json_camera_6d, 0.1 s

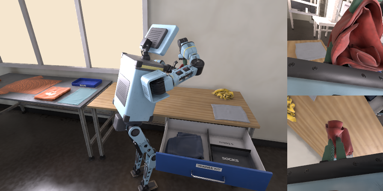R 379 -272 1492, 24 84 49, -67 50 -55, 7. L 396 -201 1543, 71 34 -62, -70 32 -64, 6. Base. Camera 1031, -3 -90 -44
{"right": {"position": [0.379, -0.272, 1.492], "rotation": [0.705, 0.195, -0.682, -0.669, 0.504, -0.547], "gripper": 0.007}, "left": {"position": [0.396, -0.201, 1.543], "rotation": [0.017, -0.885, -0.465, -0.701, 0.322, -0.636], "gripper": 0.006}, "base": [0.000, 0.000, 0.000]}

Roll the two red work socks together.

{"right": {"position": [0.369, -0.265, 1.482], "rotation": [0.704, 0.196, -0.683, -0.669, 0.505, -0.546], "gripper": 0.007}, "left": {"position": [0.396, -0.201, 1.543], "rotation": [0.016, -0.885, -0.466, -0.701, 0.323, -0.636], "gripper": 0.006}, "base": [0.000, 0.000, 0.000]}
